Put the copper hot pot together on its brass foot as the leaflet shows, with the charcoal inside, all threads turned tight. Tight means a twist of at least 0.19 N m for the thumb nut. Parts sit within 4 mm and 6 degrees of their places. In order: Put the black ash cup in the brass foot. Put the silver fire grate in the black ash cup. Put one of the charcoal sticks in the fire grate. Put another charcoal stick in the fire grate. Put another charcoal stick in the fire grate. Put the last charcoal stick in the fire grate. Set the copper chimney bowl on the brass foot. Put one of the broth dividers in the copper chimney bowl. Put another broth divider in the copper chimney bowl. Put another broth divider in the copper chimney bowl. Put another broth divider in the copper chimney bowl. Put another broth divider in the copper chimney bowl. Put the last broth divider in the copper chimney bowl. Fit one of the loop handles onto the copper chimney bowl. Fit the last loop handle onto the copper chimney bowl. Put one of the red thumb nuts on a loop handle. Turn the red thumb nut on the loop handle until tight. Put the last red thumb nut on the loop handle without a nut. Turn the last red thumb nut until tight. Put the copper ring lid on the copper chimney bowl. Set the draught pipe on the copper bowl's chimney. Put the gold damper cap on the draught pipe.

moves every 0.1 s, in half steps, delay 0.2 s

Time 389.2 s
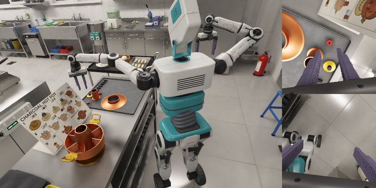C534 R614631565500600500597500524128e676588529 L370671539500600500403500475040e444610528

hold
hold
L500514500
L500532500
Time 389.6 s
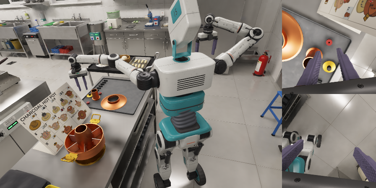C534 R614631565500600500597500524128e676588529 L370672539500600500403500475040e444611528

L499550502
L499562502
L499568502
L499568502
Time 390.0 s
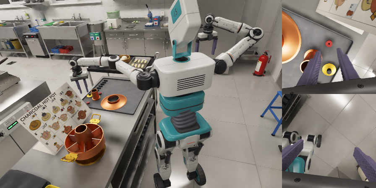C534 R614631565500600500597500524128e676588529 L370680540500600500403500475040e444614529

L500568500
L500566500
L499558502
L500550500
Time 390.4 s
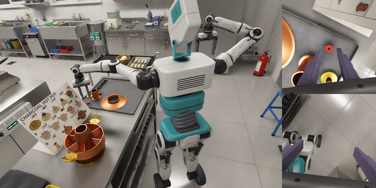C534 R614631565500600500597500524128e676588529 L370695540500600500403500475040e444622529

L500538500
L500526500
L500514500
hold
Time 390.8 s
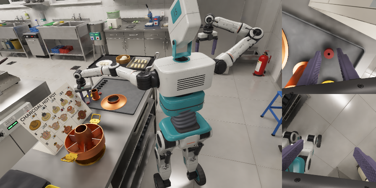C534 R614631565500600500597500524128e676588529 L370705540500600500403500475040e444628529

hold
L500498500500500500460
hold
hold
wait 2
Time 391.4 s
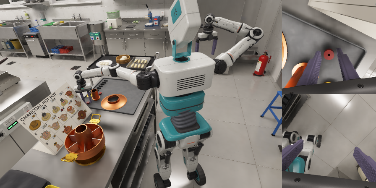C534 R614631565500600500597500524128e676588529 L370706540500600500403500475040e443629528

hold
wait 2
L500482500
L500458500
L500434500
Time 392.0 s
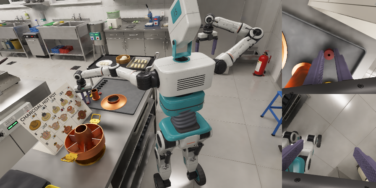C534 R614631565500600500597500524128e676588529 L370706540500600500403500475024e444629528

L500418500
L500412500
L500410500
L501410498
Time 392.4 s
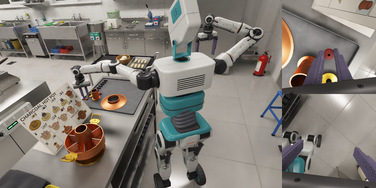C534 R614631565500600500597500524128e676588529 L370693540500600501403500475024e444622530

L504412491500496500500
L515426467500482500500
L528444437500468500500
L539464406498452499500
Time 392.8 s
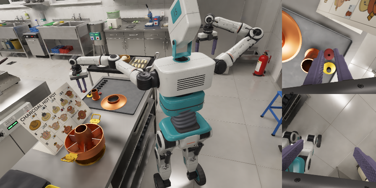C534 R614631565500600500597500524128e676588529 L370674539500600501404500474024e445612529

L547480387498442499500
L553492379498438499500
L552498376497438498500
L552502376498438496500
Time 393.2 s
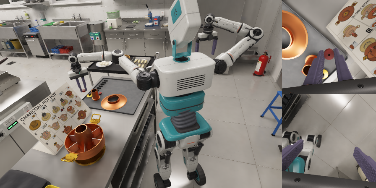C534 R614631565500600500597500524128e676588529 L377665524499600501414500448024e452606534

L552504376499438497500
L552502376498438499500
L553502374497438498500
L551502375497436498500
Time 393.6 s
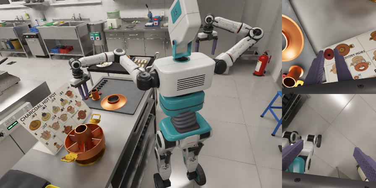C534 R614631565500600500597500524128e676588529 L390664494499600501452500412024e453605534

L549502377498438499500
L547502387498444499500
L543502401498450499500
L532502428498462499500
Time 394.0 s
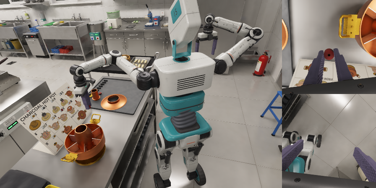C534 R614631565500600500597500524128e676588529 L401665468499600500497500400024e446605528

L520500453498476499500
L508500477498490499500
hold
hold
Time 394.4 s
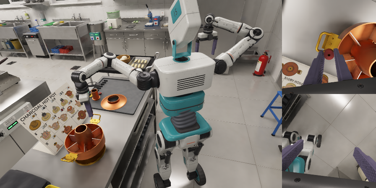C534 R614631564500600500597500524128e676588529 L409665452500600500525500403024e438605521

L500500500500500500500
L502502501
L508510503
L514520505
L514526505
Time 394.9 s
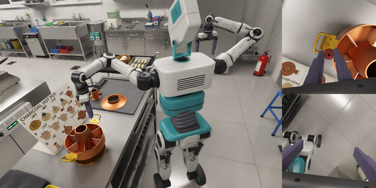C534 R614631565500600500597500524128e676588529 L409665451500600500527500404024e437606520

L509526504
L503516502
L500506500
hold
